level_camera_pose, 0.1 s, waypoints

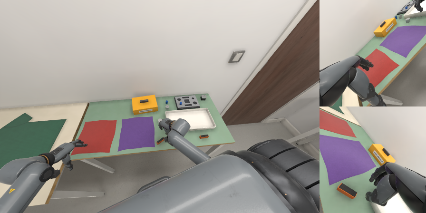R 33 664 331, 0 100 1, -57 -1 82, 29, tips 17 24 123, 26 70 125, 6 70 124, -13 41 67. L -443 610 157, 0 100 -2, -8 -2 -100, 96, tips 17 13 122, 29 -106 123, 6 -107 125, -13 -41 67. Base. Camera 739, 0 78 63, 100 0 0
R508666333500600501443499582029t500500500i500500500m500500500r500500500 L389653289500600498492498400096t500500500i500500500m500500500r500500500 B500500500

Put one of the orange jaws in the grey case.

R503668324500600501445499584029i500500499 L389653289499600499491499400096
